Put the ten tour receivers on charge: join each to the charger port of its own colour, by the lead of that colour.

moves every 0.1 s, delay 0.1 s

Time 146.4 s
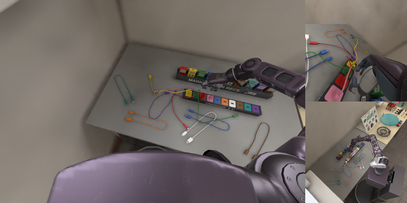C563 R570636338494600497404495527008t514525589i515554591m505537561r492533555l482533550e605562275 E500563

R497516493t500499501i500500501m500500501r500500501l500500501
R498513492t500503500i500497499m500500499r500500499l500500499
R498510494t500499501i500501501m500500501r500500501l500500501
R498507497
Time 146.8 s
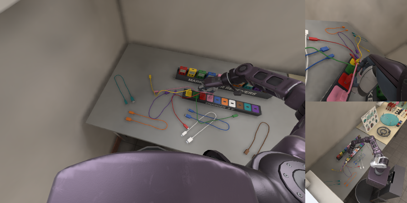C563 R568642337494600496404495528006t514526590i515552591m505536561r492533555l482533550e603567278 E500563

Ri499503502
hold
Ri499503501
R498501498i500502500
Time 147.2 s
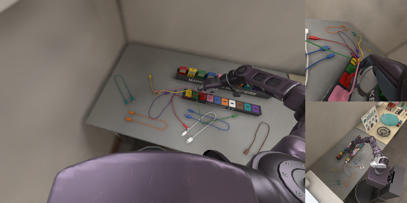C563 R568643336493600497404495528008t514524590i515554592m505536562r492533556l482533550e602567278 E500563

hold
hold
hold
hold
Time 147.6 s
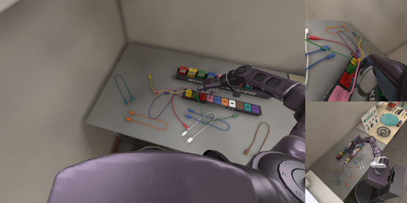C563 R568643336493600497404495528009t514524590i515555592m505536562r492533556l482533550e602567278 E500563

R499501498t500505500i500496500
R499502498
R498502498i500495500
R498502498i500495500
